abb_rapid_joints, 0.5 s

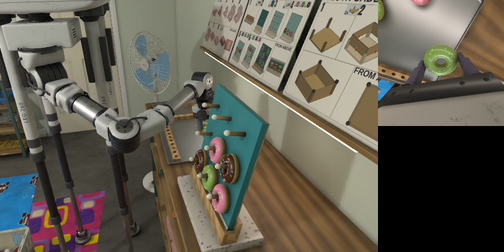R joints -42 67 -74 95 -118 99 -3, 256 571 904, -1 16 -99, 74 67 10, 77. Torso joints 688. Base. Camera 1241 321 1430, -89 15 -44, 17 98 -2
MoveAbsJ [-42.5,66.9,-74.5,95.4,-118.3,99.0,-2.6], vmax, fine, tool0;
g_MoveTo 77.4;
Set_torso [688.1];
Set_base [0.0,0.0,0.0];

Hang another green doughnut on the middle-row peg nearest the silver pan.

MoveAbsJ [-13.6,59.1,-75.1,128.7,-129.8,89.0,-5.5], vmax, fine, tool0;
g_MoveTo 75.1;
